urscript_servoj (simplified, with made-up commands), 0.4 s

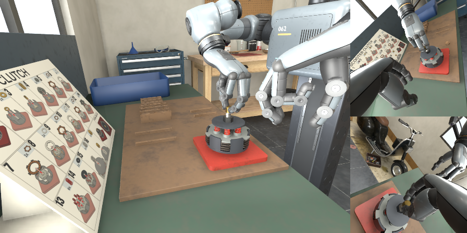R joints 86 26 -66 82 102 -62 -32, 549 166 142, 8 1 -100, -17 99 0, 11, tips 17 34 123, 25 62 125, 6 61 124, -14 42 56. L joints 64 93 -55 96 125 -66 -43, 573 354 186, 1 0 -100, -52 85 -1, 34, tips 17 -22 124, 26 -72 125, 6 -72 125, -13 -40 67. Torso joints 580. Base. Camera 849 541 310, -35 -86 -38, -92 40 -6
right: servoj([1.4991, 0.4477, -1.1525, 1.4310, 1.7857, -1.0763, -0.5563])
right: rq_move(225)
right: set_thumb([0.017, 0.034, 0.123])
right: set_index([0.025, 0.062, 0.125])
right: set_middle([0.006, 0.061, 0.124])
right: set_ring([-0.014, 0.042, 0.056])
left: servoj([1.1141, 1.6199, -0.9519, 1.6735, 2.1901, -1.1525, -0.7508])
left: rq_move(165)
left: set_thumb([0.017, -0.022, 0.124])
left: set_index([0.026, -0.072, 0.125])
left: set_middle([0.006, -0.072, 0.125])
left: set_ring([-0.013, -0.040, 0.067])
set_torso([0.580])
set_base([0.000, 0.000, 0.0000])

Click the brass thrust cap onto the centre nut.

right: servoj([1.4853, 0.4530, -1.1416, 1.4279, 1.7948, -1.0716, -0.5725])
right: rq_move(254)
right: set_thumb([0.017, 0.045, 0.119])
right: set_index([0.025, 0.057, 0.123])
right: set_middle([0.006, 0.054, 0.121])
right: set_ring([-0.013, 0.042, 0.057])
left: servoj([1.1146, 1.6191, -0.9522, 1.6736, 2.1890, -1.1523, -0.7498])
left: set_ring([-0.013, -0.040, 0.066])
set_base([0.000, 0.000, -0.0001])
